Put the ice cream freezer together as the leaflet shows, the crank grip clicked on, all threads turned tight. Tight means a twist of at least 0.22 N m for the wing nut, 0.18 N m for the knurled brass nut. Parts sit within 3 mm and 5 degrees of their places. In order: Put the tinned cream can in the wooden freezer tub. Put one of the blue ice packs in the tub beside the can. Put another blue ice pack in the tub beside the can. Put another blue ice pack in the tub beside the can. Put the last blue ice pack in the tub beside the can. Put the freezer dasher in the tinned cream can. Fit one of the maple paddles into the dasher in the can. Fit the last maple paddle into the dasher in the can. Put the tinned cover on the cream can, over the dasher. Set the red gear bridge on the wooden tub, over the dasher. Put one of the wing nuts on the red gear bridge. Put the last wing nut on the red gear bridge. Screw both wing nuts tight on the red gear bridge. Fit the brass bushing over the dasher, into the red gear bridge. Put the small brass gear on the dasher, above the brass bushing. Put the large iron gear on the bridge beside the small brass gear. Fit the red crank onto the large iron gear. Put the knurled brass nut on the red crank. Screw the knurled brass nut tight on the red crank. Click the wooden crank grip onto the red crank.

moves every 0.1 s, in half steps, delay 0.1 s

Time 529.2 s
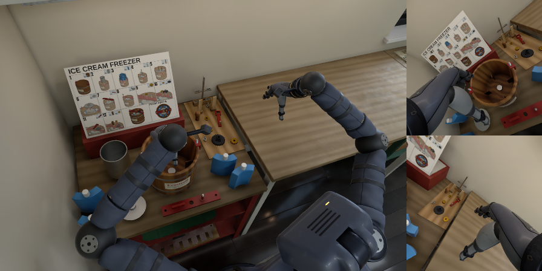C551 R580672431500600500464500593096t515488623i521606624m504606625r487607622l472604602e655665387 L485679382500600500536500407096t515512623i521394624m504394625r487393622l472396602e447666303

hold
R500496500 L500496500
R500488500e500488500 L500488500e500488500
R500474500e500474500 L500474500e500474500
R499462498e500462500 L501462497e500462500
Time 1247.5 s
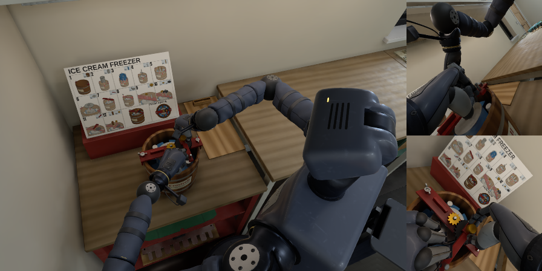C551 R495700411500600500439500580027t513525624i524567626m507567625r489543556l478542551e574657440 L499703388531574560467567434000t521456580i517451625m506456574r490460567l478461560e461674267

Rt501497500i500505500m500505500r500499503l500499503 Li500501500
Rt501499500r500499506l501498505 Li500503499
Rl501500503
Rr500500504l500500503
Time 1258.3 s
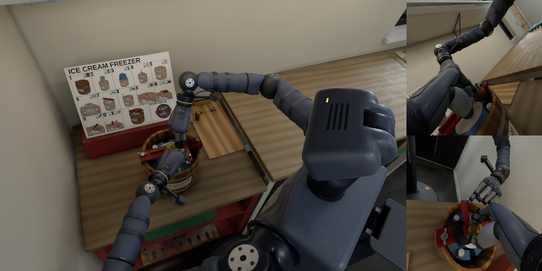C551 R495700410501600501463501407019t513528624i524562625m506563626r490541558l479541552e578655442 L498703388531574560467567434000t521456580i517452625m506456574r490460567l478461560e462674267

R499500503499596503500t505517495m500488495r499501499l500501499
R501498502499588503500m500489496r499502499
R501500502500584500500t504516495m500490496
R500500500500584500500t504517495i498491497m500489495
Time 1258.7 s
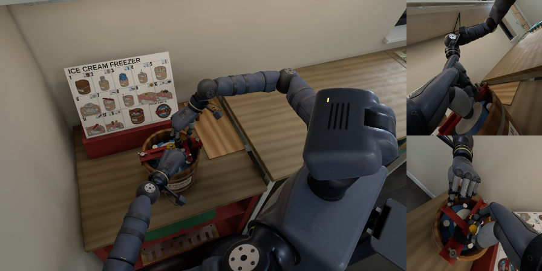C551 R495700410500600500412500453019t514529624i524562625m506563626r490542556l478542551e591653447 L498703388531574560467567434000t521456580i517452625m506456574r490460567l478461560e462674267

R501500502500586500500
R501500504499594498500i499493498m499487495
R499502504499600498500
R501502508501606497500
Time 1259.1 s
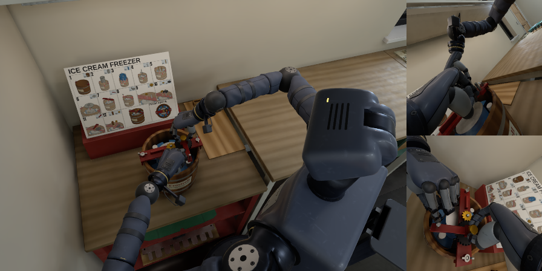C551 R495700409500600499401500514020t513529624i523560625m509567627r490543556l478542551e590652447 L498703388531574560467568434000t521456580i517452625m506456574r490460567l478461560e462674267

R502502506501612497500m498485494
R501502504502586499500t501508498i499497499m500493498
R501500504500540500500t499500500i499499500m501501500
Rt499498500i500501500m501503500
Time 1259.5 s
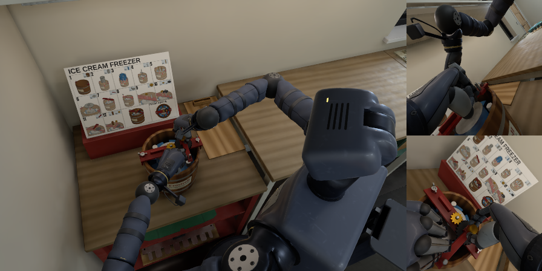C551 R495700410500600500436500577018t516529624i524561625m506564626r490543556l478542551e575656441 L498703388531574560467568434000t521456580i517452625m506456574r490460567l478461560e462674267

Rt499497500i500503500m501504500
R503502501t499497500i500503500m500505500
Rt499494500i499508500m500507500r500498502l500499502
Rt500496500i499509499m500505499r500499504l501498503
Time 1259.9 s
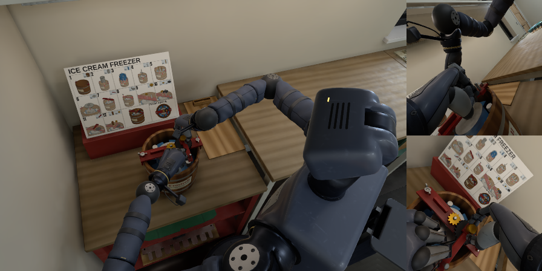C551 R495700411500600500439500579026t515525624i525564625m507568626r490543556l478542551e574656441 L498703388531574560467567434000t521456580i517452625m506456574r490460567l478461560e462674267

Rt500498500i499506500m500502499r500497504l501498506
R498500501500500500500r500499506l500499503
Rm499499500r500500504
Ri500499500r500500504l500500502 Li501504499
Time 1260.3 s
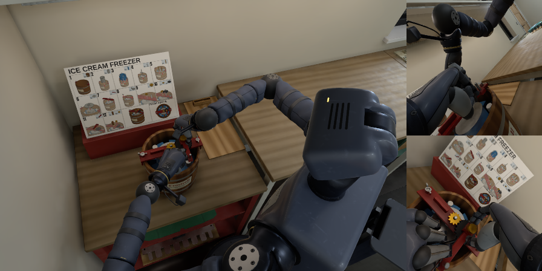C551 R495700410500600500439500579036t515522624i524572626m507572625r490540562l478540556e574656441 L498703388531574560467567434000t521456580i517452625m506456574r490460567l478461560e462674267

hold
Rr500500502
Rl501500502
Rr500500501
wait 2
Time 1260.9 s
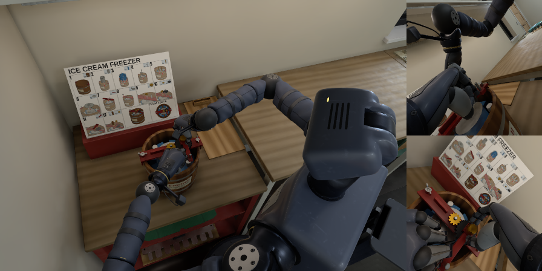C551 R495700410500600500439500579035t515522624i524572625m506572626r490540566l479540559e574656441 L498703388531574560467567434000t521456580i518452625m506456574r490460567l478461560e462674267

R500500500500472500500 Li500505498
R500502500500426500500e560486526
R503500503500398500500
R503500503500392500500
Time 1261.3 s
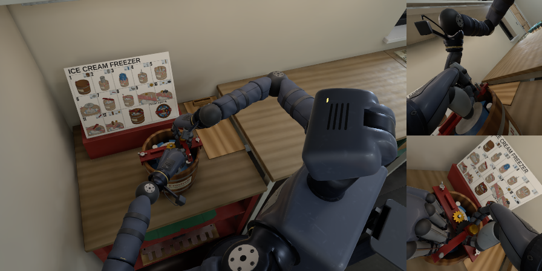C551 R495700410501600500416501554035t515522624i524572625m506572626r490540566l479540559e580655443 L498703388531574560467568434000t521456580i517451625m506456574r490460567l478461560e462674267

R501500502500398500500e554476518 Li501506498
R498500501498408501500
R496500501498414501500
R499500503498416501500
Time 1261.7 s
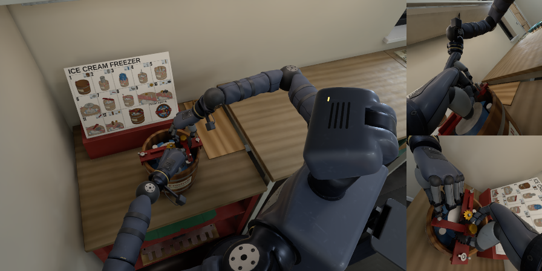C551 R495700410501600501401501484035t515522624i524572625m506572626r490540566l479540559e591650447 L498703388531574560467567434000t521456580i517452625m506456574r490460567l478461560e462674267

R499500503499416503500
R498500501498414501500
R498502501500406500500 Li500504498
R498502501500398500500
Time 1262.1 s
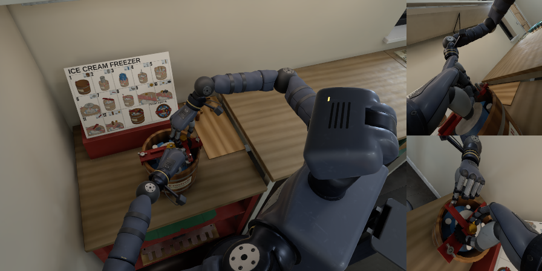C551 R495700411501600500430501429035t515522624i524572625m506572626r490540566l479540559e588652446 L498703388531574560467567434000t521456580i517453624m506456574r490460567l478461560e462674267

R500502500500392500500
R500500500500396500500 Li500503499
R497498499500432500500
hold
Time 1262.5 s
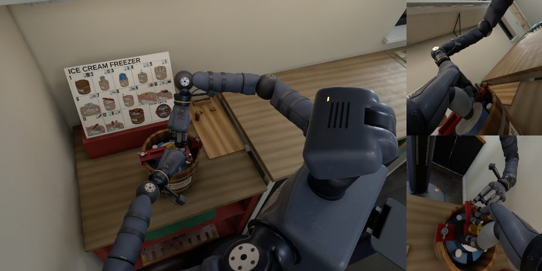C551 R495700410500600499496499400035t515522624i524572625m506572626r490540566l479540559e571655440 L498703388531574560467567434000t521456580i517453624m506456574r490460567l478461560e462674267

R501500502 Li500503499
Rt500504500i500496500m500495500
Rt500505500i500495500
Ri500495500m500494500
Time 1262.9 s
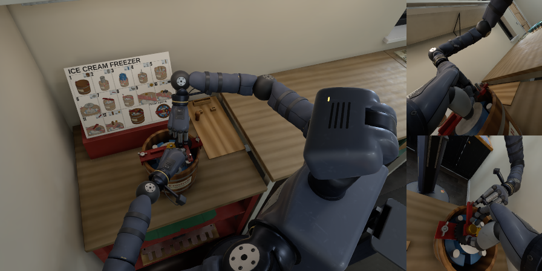C551 R495700410500600500501500400031t515524624i524570625m506569626r490540566l479540559e568655438 L498703388531574560467567434000t521456580i517453624m506456574r490460567l478461560e462674267

Rt500504500i500495500m500494500
R501502502t500504500i500495500m500494500
Rt500499500i500495500m500494500
Rt500501500i500499500m500498499
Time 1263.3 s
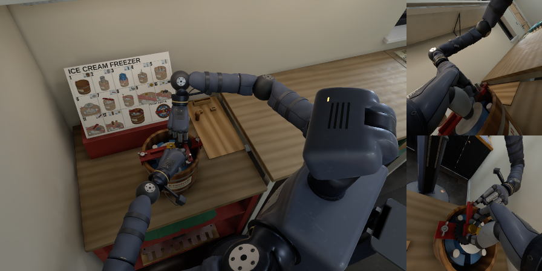C551 R495700410500600500501500400022t515526625i524564626m506563626r490540566l479540559e568655438 L498703388531574560467567434000t521456580i517452625m506456574r490460567l478461560e462674267

Rt501508498i499496499m500496498r500500499l500500499
Rt502516496i499494498m500493497r500500497l500500497
Rt502520494i499491497m500491496
Rt502518495r500500497
Rt502518495i499490497m500490496r500500497l501501498
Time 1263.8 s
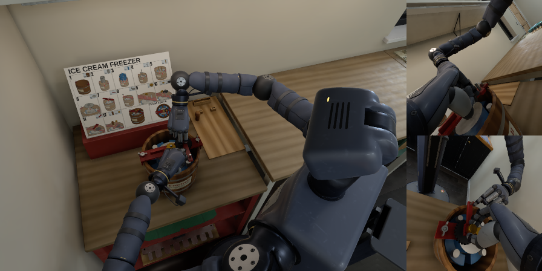C551 R495700410500600500501500400019t515529624i524563625m506562625r490540562l478540556e568655438 L498703388531574560467568434000t521456580i517452625m506456574r490460567l478461560e462674267

Rl501501498
Rr500500497l501501498
Ri498491497m499490496r500501497l500500498
hold
R501500502500506500500r500501497l500500498
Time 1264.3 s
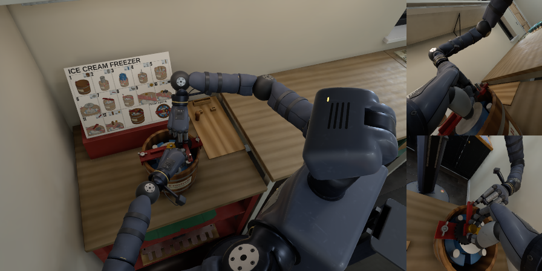C551 R495700410500600500500500400019t515529624i524563625m506562625r490541559l479541553e568655438 L498703388531574560467567434000t521456580i517452625m506456574r490460567l478461560e462674267

R501500502500546500500
R501500502500588500500e578500537
R501500502500604500500r500501499l500501499
R501500502501604502500
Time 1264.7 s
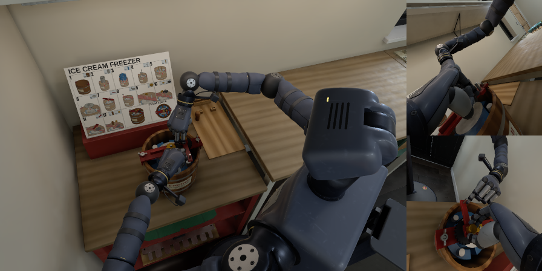C551 R495700410501600500451501413018t512530624i524562625m506563626r490541557l478541552e581655444 L498703388531574560467568434000t521456580i517452624m506456574r490460567l478461560e462674267

R498500501499596503500
R498500501499588503500t506518494r499501499e550476517
R501500502500584500500
R500500500500584500500e514494504
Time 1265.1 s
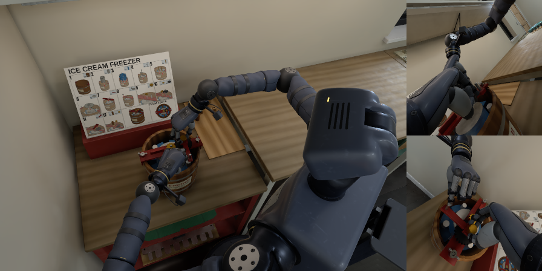C551 R495700410500600500407501462018t513530624i524562625m506563626r490543556l478542551e591651447 L498703388531574560467568434000t521456580i517452625m506456574r490460567l478461560e462674267

R500500500500584500500
R501500502498588501500t508518495m499487495
R499500503500596500500
R499500504499604498500
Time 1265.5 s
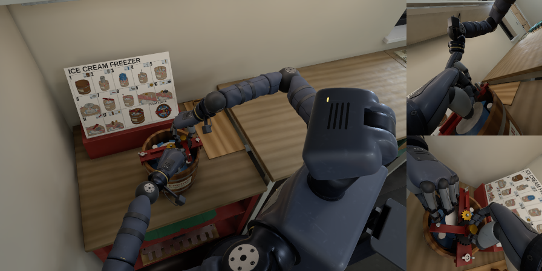C551 R495700410500600500401500516021t511529624i524561625m507568627r489543556l478542551e591652447 L498703388531574560467568434000t521456580i517452624m506456574r490460567l478461560e462674267

R501502502499610498500t511519495i498493498e419510472 Li500503498
R499500498500600500500t507512497i499495498m500492496
R497498499502558499500t500502500i499498500m501502501 Li500502499
R497500499501520497500t498498500i500500499m501507502 Li500501499
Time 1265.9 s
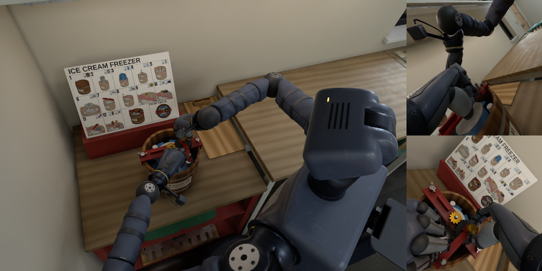C551 R495700411499600500436500577019t513529624i524563625m506563626r489543556l478542551e577655442 L498703388531574560467568434000t521456580i517453624m506456574r490460567l478461560e461674267

Rt499497500i500501500m501508502 Li500501499
R500500500t500496500i500503500m500508501 Li499500500
Rt500495500i500505500m500507500r500500501l500500501
Rt502495500i499508500m500504498r500500503l501498503 Li499499500
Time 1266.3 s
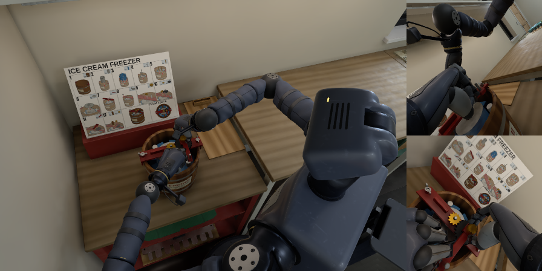C551 R495700410500600500439500579028t511525624i524565625m507572628r489543556l478542551e574655441 L498703388531574560467568434000t521456580i517453624m506456574r490460567l478461560e462674267

Rt503497500m500501498r500499504l501497504
Rt503499500i499503500m500499498r500498507l501498505 Li499499500
Rm500498499r500500504l500499504
Rt501500500r500501503l500500503
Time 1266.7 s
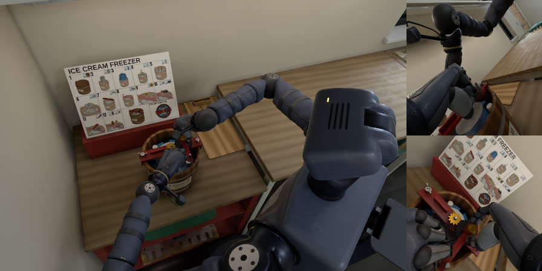C551 R495700410500600500439500579036t514522624i523572625m507573626r490541562l479539556e574655441 L498703388531574560467567434000t521456580i517452624m506456574r490460567l478461560e462674267

Rr500500502 Li499498500
Rr500500502l501500502 Li499497500
hold
Rr500499501 Li499496500
Rr500499501
Li499496501
Li499496501
Li499495501
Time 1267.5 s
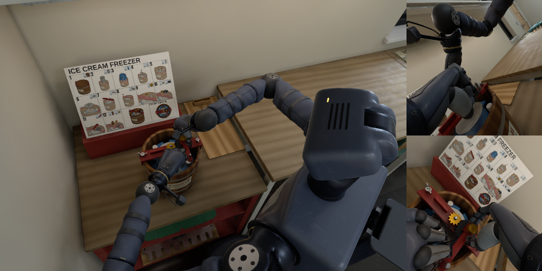C551 R495700410500600500439500579036t514522624i523572625m507572625r490541566l479539560e574655441 L498703388531574560467567434000t521456580i517451625m506456574r490460567l478461560e462674267

R499502503
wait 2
R501500502498454501500 L498504501
R501500502497408499500e577484533 L496502499
R503500503500392500500 L496504501
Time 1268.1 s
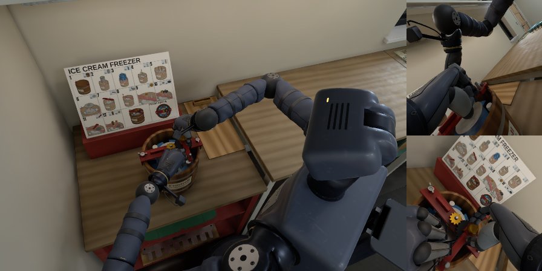C551 R495700410501600500429501571036t514522624i523572625m507572625r490541566l479539560e577655442 L498703387531574560467567434000t521456580i517449625m506456574r490460567l478461560e462674267

R503500501501392502500e566476522 L498506501
R500498500499400503500 L498508501
R496496501499410503500 L501508502
R497500503498416501500 L503508503i499498500
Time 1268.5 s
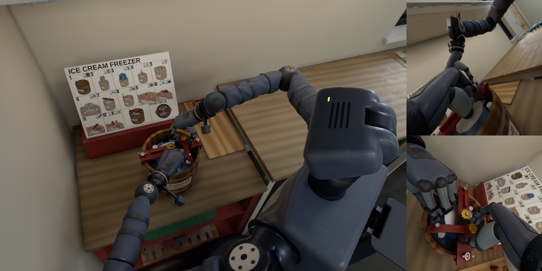C551 R495700410501600500400501493035t514522624i523572625m507572625r490541566l479539560e592650447 L497703387531574560466567434000t521456580i517448626m506456574r490460567l478461560e462675266

R497500505498418501500 L504506505
R499500503498418501500 L506506504
R498500501500412500500 Li499499500
R501502502500402500500 L503508503
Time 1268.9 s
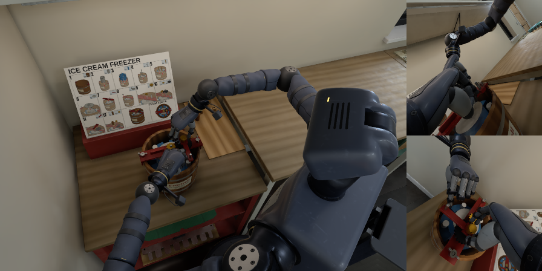C551 R495700411501600500418501443035t514522624i523572625m507572625r490541566l479539560e589652447 L498703388531574560467567434000t521456580i517448626m506456574r490460567l478461560e462675267

R500502500500394500500
R500502500500390500500
R498500501500408500500
R498498501500450500500 Li499499500
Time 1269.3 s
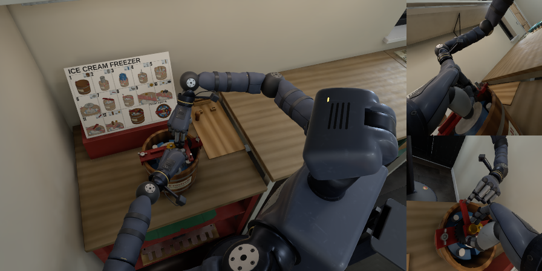C551 R495700410500600500488500401035t514522624i523572625m507572625r490541566l479539560e570655439 L498703388531574560467568434000t521456580i517449625m506456574r490460567l478461560e462675267

R501500502500486500500
hold
Rt501505500i500495500m500495500
L501508502i500500499
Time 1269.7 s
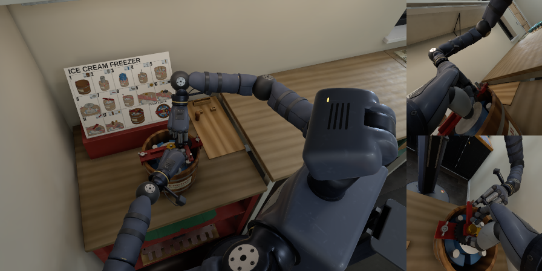C551 R495700410500600499501499400035t514522624i523572625m507572625r490541566l479539560e568655438 L498703388531574560467568434000t521456580i517449625m506456574r490460567l478461560e462675267

Ri500495500m500495500
Rt500504500i500495500m500495500
Rt500504500i500495500m500495500
Ri500495500m500495500
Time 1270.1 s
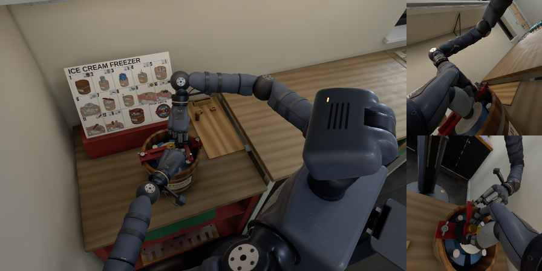C551 R495700410500600500501500400024t515527624i523566625m507566625r490541566l479539560e568655438 L498703388531574560467568434000t521456580i517449625m506456574r490460567l478461560e462675267

Rt500502499i500499499m499498499
Rt501509498i500496499m499496498r500500499l500500499
Rt501516495i499493497m499493496r500500497l501500497
Rt502518494i499491497m500492496
Rt501518495m500491497r500500497
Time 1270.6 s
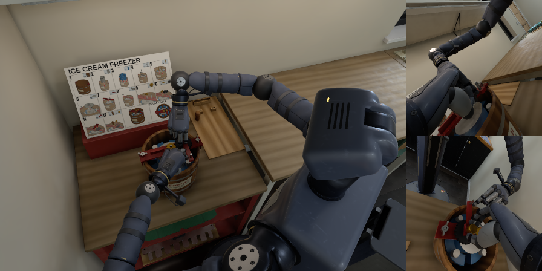C551 R495700410500600500501500400020t515529624i524563625m506564625r490541564l479539558e568655438 L498703388531574560467568434000t521456580i517449625m506456574r490460567l478461560e462675267

Rt500512497i499494499m500494498r500500497l501500497
hold
Rr500500497
Rr500501497l500500498
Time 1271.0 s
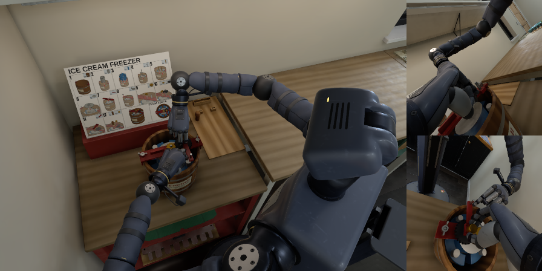C551 R495700410500600500501500400019t515529624i524563625m506563625r490540561l479539555e568655438 L498703388531574560467568434000t521456580i517449625m506456574r490460567l478461560e462675267

hold
R499500503500520500500
R499500503500564500500i499494498r500501498l500501499e558500529
R499500503500596500500
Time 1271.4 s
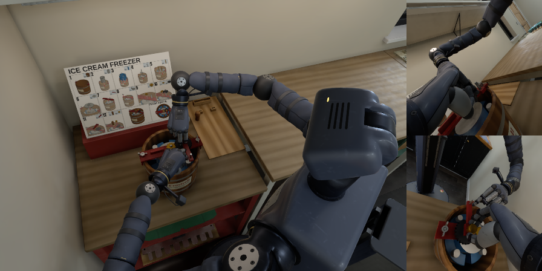C551 R495700410501600500495500400019t515529624i524563625m506563625r490541558l479539553e570655439 L498703388531574560467568434000t521456580i517449625m506456574r490460567l478461560e462675267

R501500502501604502500t503515496i498493498m500492497l500501499
R499500503501602502500t505517495i498492497m500490496r499501499l500501499e575482528
R499500503498594501500l500501499
R499500503498588501500l500501499
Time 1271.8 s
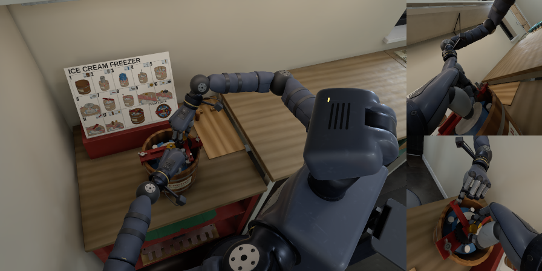C551 R495700410501600501430501428019t513530624i524562625m507564625r490542557l478540552e586654446 L498703388531574560467568434000t521456580i517449625m506456574r490460567l478461560e462675267

R499500503500584500500t506517495r500501499e523488507
R499500503500584500500t506514496i498494498m499491497l500501500
R499500503500584500500t506513497m499492498
R499500503500592500500t506514496m499489496
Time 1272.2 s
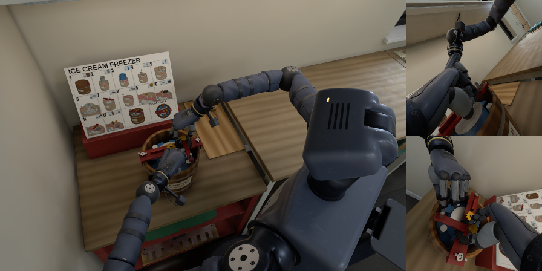C551 R495700410501600500400501490019t513529624i524562625m507566626r490543556l478542551e591651447 L498703388531574560467568434000t521456580i517449625m506456574r490460567l478461560e462675267

R500500506502600499500t506517495i499494498m498486494
R501500508501606497500m498486494
R501502508499610498500m498486495
R501500504500586500500t502508498i499497499m501496499
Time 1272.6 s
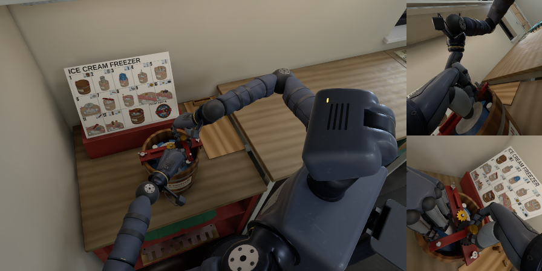C551 R495700410500600500414500550019t515529624i524561625m506566626r490543556l478542551e583653445 L498703388531574560467568434000t521456580i517449625m506456574r490460567l478461560e462675267

R501500504502542499500t499499500i499500500m501504501
Rt499498500i499501500m501506501
Rt500497500i499502500m501507501
Rt500497500i500503500m501506501 Li500501499
